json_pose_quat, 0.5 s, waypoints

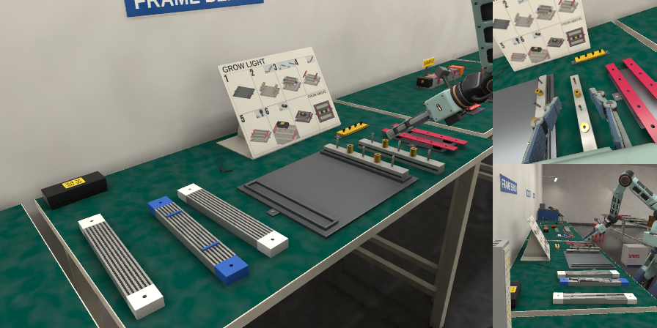R 518 -261 895, 76 0 -65, -1 -100 -1, 68. Base. Camera -24 723 1302, 71 -56 -43, -63 -77 -5
{"arm": {"position": [0.518, -0.261, 0.895], "rotation": [0.004, -0.908, 0.008, -0.420], "gripper": 0.068}, "base": [0.000, 0.000, 0.000]}

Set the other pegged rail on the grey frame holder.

{"arm": {"position": [0.514, -0.265, 0.834], "rotation": [-0.001, -0.907, 0.010, -0.421], "gripper": 0.067}}
